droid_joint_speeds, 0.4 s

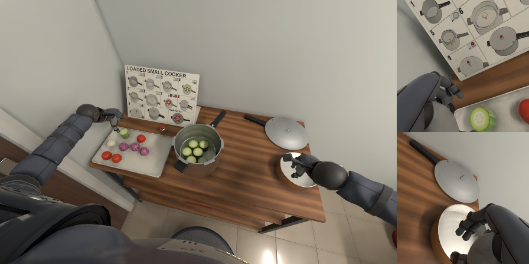R joints 48 64 -80 119 22 -67 85, 472 -285 131, 0 0 -100, 96 -26 0, 26, tips 15 27 125, 24 68 125, 7 67 126, -10 40 66, -21 39 59. L joints 6 53 -4 79 45 -49 14, 521 552 98, 0 0 -100, -96 -29 -1, 38, tips 15 -10 124, 15 -83 125, 6 -43 74, -10 -40 66, -22 -39 59. Torso joints 824. Base. Camera 122 20 727, 58 16 -80, 26 -96 0

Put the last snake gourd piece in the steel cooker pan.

[0.00, 0.00, 0.00, 0.00, 0.00, 0.00, 0.00, 0.73, 0.000, 0.000, 0.000, 0.000, 0.000, 0.000, 0.000, 0.000, 0.000, 0.000, 0.000, 0.000, 0.000, 0.000, 0.000, 0.06, -0.15, -0.09, -0.25, -0.07, 0.18, -0.08, 0.60, 0.000, 0.000, 0.000, 0.000, 0.000, 0.000, 0.000, 0.000, 0.000, 0.000, 0.000, 0.000, 0.000, 0.000, 0.000, 0.000, 0.000, 0.000, 0.000]
